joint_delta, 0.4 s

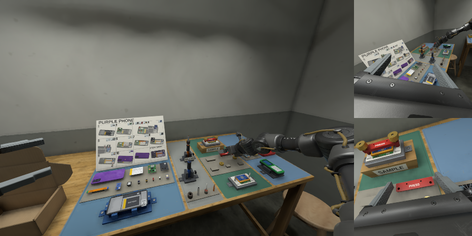R joints -57 114 28 84 -15 -7 -63, 655 -627 41, 77 -11 -63, -14 -99 0, 110. L joints 57 53 -16 120 -53 10 -108, 534 204 310, 46 -88 -7, -84 -41 -36, 110. Torso joints 589. Base. Camera 136 -36 509, 88 -36 -31, -38 -92 0

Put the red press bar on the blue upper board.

R485512471496541495513500
